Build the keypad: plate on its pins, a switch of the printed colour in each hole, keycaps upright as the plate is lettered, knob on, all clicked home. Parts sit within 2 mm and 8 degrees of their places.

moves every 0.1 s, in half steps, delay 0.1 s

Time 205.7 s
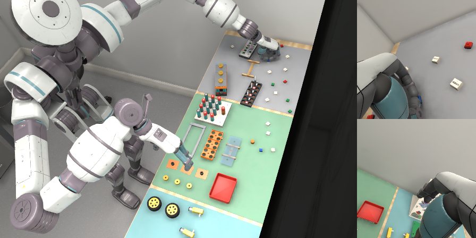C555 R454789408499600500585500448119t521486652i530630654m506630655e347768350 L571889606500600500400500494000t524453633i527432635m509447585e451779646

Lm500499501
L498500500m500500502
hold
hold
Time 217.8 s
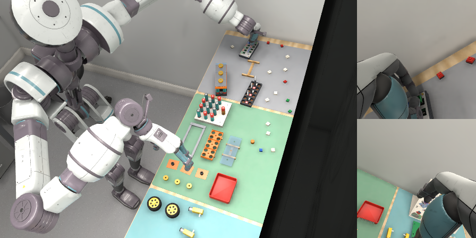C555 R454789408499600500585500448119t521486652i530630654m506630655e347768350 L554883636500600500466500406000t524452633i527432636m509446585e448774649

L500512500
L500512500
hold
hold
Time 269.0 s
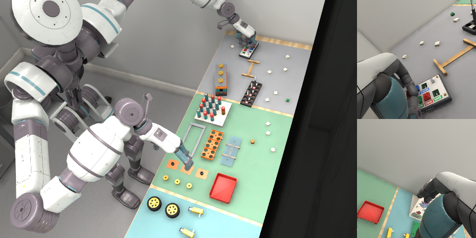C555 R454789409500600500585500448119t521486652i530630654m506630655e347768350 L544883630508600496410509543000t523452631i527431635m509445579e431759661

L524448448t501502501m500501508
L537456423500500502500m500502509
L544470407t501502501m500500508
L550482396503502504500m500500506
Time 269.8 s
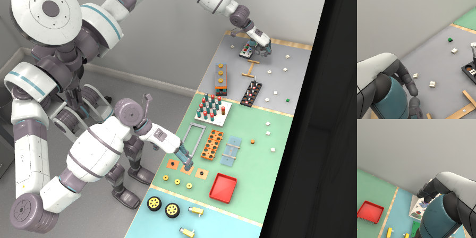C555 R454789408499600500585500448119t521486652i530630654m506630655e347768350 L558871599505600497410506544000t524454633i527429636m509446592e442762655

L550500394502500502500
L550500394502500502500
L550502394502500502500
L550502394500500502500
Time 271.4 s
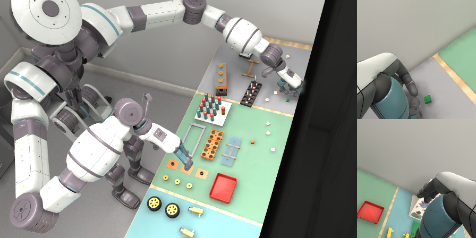C555 R454789409500600500585500448119t521486652i530630654m506630655e347768350 L587883537499600500410500543000t524454633i527429636m508445593e474794613

hold
L496514491
L494526483502500498500
L494534483e505510485
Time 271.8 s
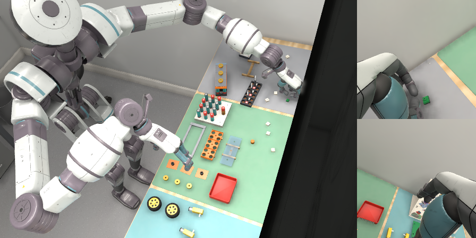C555 R454789408500600500585500448119t521486652i530630654m506630655e347768350 L587884536499600499410500543000t524454633i527429636m508445593e474795612

L498528490
L499516496
hold
hold
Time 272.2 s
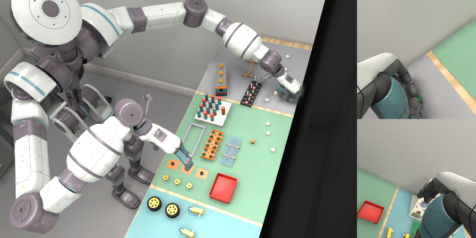C555 R454790408499600500585500448119t521486652i530630654m506630655e347768350 L586889534500600500410500543000t524454633i527429636m508445593e475797610

Lt500499501i500502500
Lt500496501i500505500
Li500501499
Lt500500499i500502499
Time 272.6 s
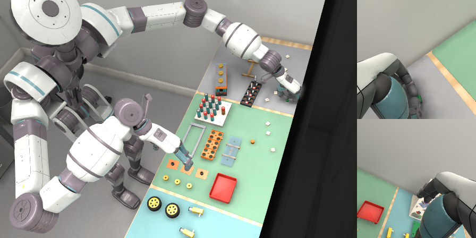C555 R454789408500600500585500448119t521486652i530630654m506630655e347768350 L586889534501600500410500543000t524453634i527430637m508445593e475797610

Lt501498498i501504498m500500499
Lt501498498i501505498m501501496
Lt501496498
Lm500500496
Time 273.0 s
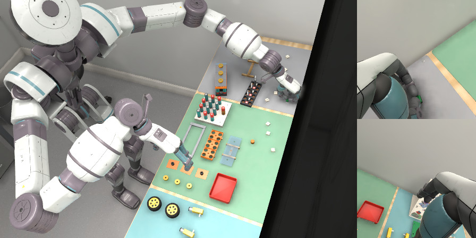C555 R454789408499600500585500448119t521486652i530630654m506630655e347768350 L586889534501600500410500543000t524454633i527430636m508446591e475797610

Lm500500496
Lm500500496
hold
Lm500500496
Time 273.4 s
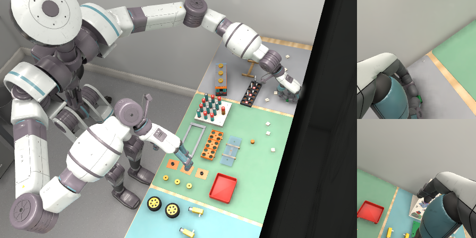C555 R454789408499600500585500448119t521486652i530630654m506630655e347768350 L586889534501600500410500543000t524454633i527430636m509446585e475797610

hold
L500498500m500500496
L500484502
L497464507m500499497
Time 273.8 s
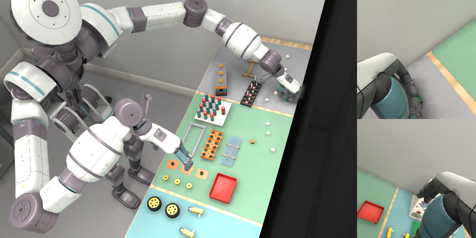C555 R454789408499600500585500448119t521486652i530630654m506630655e347768350 L586889534500600500410500544000t524453633i528432635m509446581e475797610

L489442525
L475434546m500499499
L461442569m500500501
L450456588498498502500
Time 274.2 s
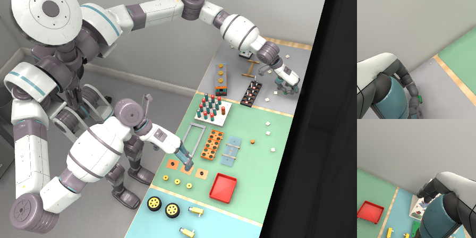C555 R454789408499600500585500448119t521486652i530630654m506630655e347768350 L583877540501600500410501543000t524453633i528432635m509445579e472791618

L447472599i500503498m500500501
L445484601m500499500
L445492599t501496498i501504498m500499499
L445496601
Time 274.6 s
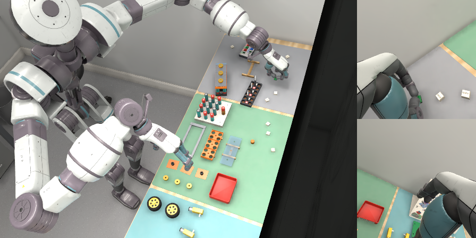C555 R454789409500600500585500448119t521486652i530630654m506630655e347768350 L572872560501600500410501543000t524453633i527432635m509444580e462782635

L445498601500498502500
L445500601
L445500599t500497499i500503499
L445500599t500496498
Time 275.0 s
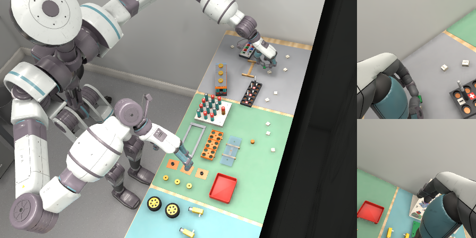C555 R454789408500600500585500448119t521486652i530630654m506630655e347768350 L561871581501600500409500542000t524453633i528432635m509444579e450771648

L445500601498498502500m500500501
L445502601t500498499i500502499m500501502
L447504601m500501503e453452530
L446510597m500501504e456458525
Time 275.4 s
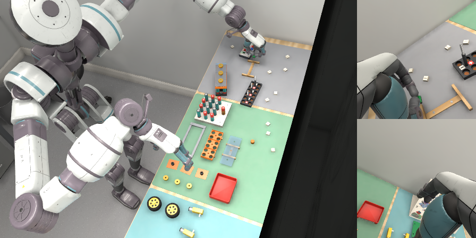C555 R454789408500600500585500448119t521486652i530630654m506630655e347768350 L549872602500600500409500541000t524453633i527432635m509445580e440759656

L451522590e463470520
L456534583500498502500
L470540555
L487536527
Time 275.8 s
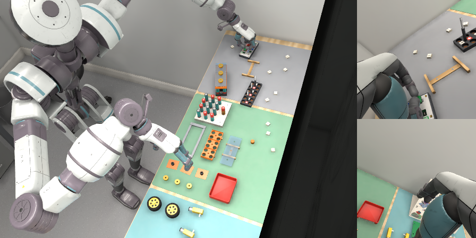C555 R454789408500600500585500448119t521486652i530630654m506630655e347768350 L539877620500600500409500540000t524453633i527432635m509445584e432752661

L498524509500500500500
Lm500500502
hold
L498500498
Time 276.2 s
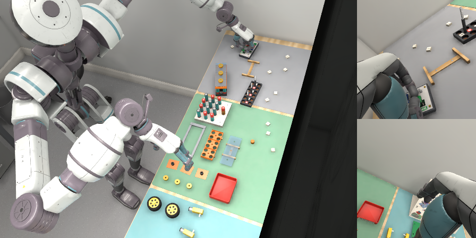C555 R454789408499600500585500448119t521486652i530630654m506630655e347768350 L539881622500600500408500540000t524453633i527432635m509445584e432753661

hold
L500506500500498500500
L502512500500496500500
L502518500
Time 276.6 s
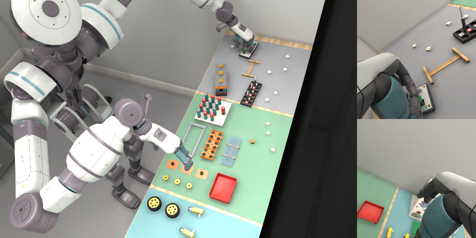C555 R454789408500600500585500448119t521486652i530630654m506630655e347768350 L538881621500600500408500539000t524453633i527432635m509445586e432753660

L502518500502498500500
L500516502
L500514500
hold
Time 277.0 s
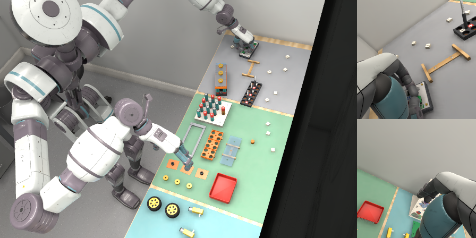C555 R454789408499600500585500448119t521486652i530630654m506630655e347768350 L539884621500600500408500538000t524453633i527432635m509445586e434754660

L500504500
hold
hold
L498502500496500493500t501496498i501504498
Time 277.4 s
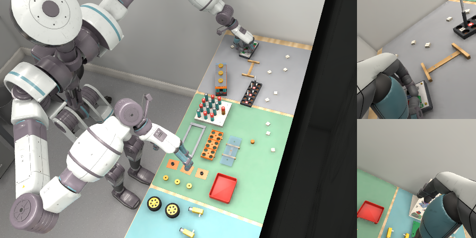C555 R454789408499600500585500448119t521486652i530630654m506630655e347768350 L539885621500600500408500538000t524453633i527431635m509445586e434755659

L496502501493500485500t502492496i502508495m500500499
L496504503493500485500t502487493i502513492m500500497e484506511
L496508503494500489500t503484491i503515490m500500496
Re502504502 L496510503496500491500t503482490i504517489m500500496e482522512
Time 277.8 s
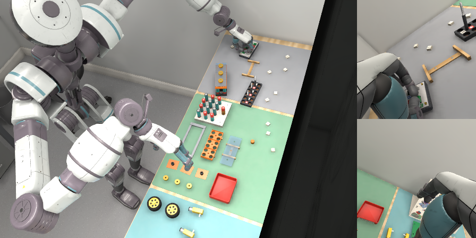C555 R454789408500600500585500448119t521486652i530630654m506630655e347768350 L539885621507600497408508538000t524453633i527431635m509445584e433755660

Re501498504 L496516501496500493500m500499497e486524509
Re498500502 L498524500m500499497e493526506
L498530500e504522499
L498530500e507514496
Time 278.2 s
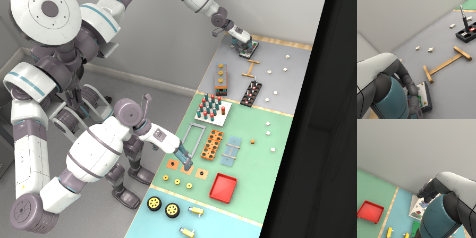C555 R454789408500600500585500448119t521486652i530630654m506630655e347769350 L539886621513599495409514538000t524452632i527431635m509444579e429759662

hold
hold
hold
L498512500t502488495i502513494
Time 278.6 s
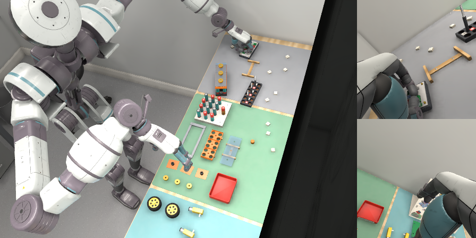C555 R454790408500600500585500448119t521486652i530630654m506630655e347769350 L539886622514599495409515538000t524452632i527430635m509444579e428760663

Re500502500 L500498500t501496499i501504499e507484496
Re498492500 L500496498t500501500i500500499e509482496
L500496498t500500499i500501499e505488497
Re500494500 L498484500i500500499e500486500
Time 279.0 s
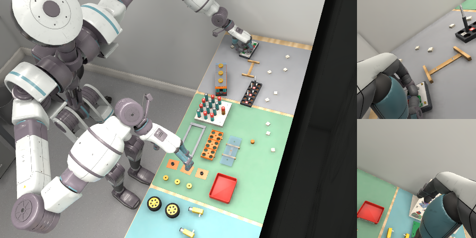C555 R455789409499600500585500448119t521486652i530630654m506630655e347769350 L539886621512599495408513538000t524452632i527430635m509444579e429758662

L496468501e494474501
Re500500500 L484456499503502504500t501500500i500499500m500501503
L470450494504504507500t501501501i500499501m500501507
L443466491504506511500t501502501m500500507e473450508
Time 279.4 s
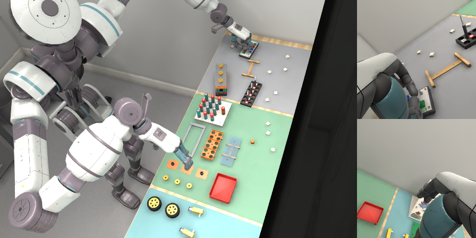C555 R454789408500600500585500448119t521486652i530630654m506630655e347767350 L537879621511599496409512539000t524452632i527430634m509445580e428752663

L427470484504506511500t500502501m500500508e464452511
L418488486505506513500m500500507
L422500485505504513500m500501506
L442508487502502510500
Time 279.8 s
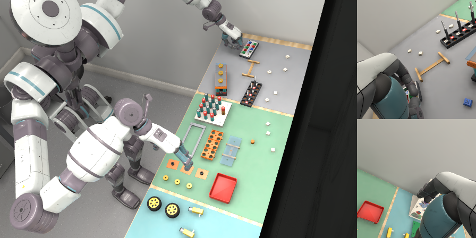C555 R454789408499600500585500448119t521486652i530630654m506630655e347768350 L522874619503600499410503543000t524454633i527429635m509446590e422743664

L462514491501502506500
L482512493
L493506495
hold
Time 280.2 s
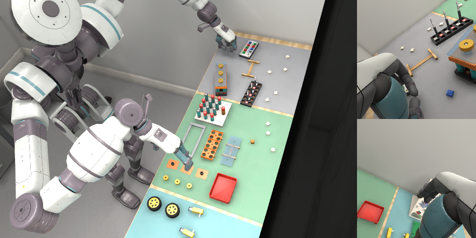C555 R454789408499600500585500448119t521486652i530630654m506630655e347768350 L515876618500600500410500544000t524454633i527429635m509446592e419740665

hold
L497486496
L494474493500498500500
L490478490500490500500
